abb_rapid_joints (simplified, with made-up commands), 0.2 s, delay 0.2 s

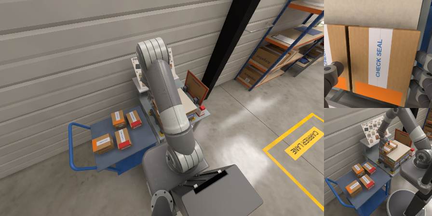R joints -2 42 -6 104 -32 39 -88, 602 -109 296, 1 -28 -96, -5 96 -28, 124, tips 0 -75 176, 30 72 178, 0 73 178, -30 73 178. Torso joints 921. Base. Camera 5 127 1079, 51 -24 -82, -42 -91 0
MoveAbsJ [-1.8,42.4,-6.5,104.3,-31.9,39.2,-87.7], v10, fine, tool0;
g_MoveTo 124.2;
Set_thumb [0.0,-75.0,175.9];
Set_index [30.3,72.3,178.0];
Set_middle [0.0,72.5,178.1];
Set_ring [-30.3,72.8,178.0];
Set_torso [920.9];
Set_base [0.0,0.0,0.0];

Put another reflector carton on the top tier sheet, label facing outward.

MoveAbsJ [-3.3,41.4,-5.8,103.5,-31.8,42.0,-87.6], v150, fine, tool0;
g_MoveTo 134.2;
Set_thumb [0.0,-80.0,175.9];
Set_index [30.3,77.2,177.9];
Set_middle [0.0,77.6,178.1];
Set_ring [-30.3,77.8,178.0];
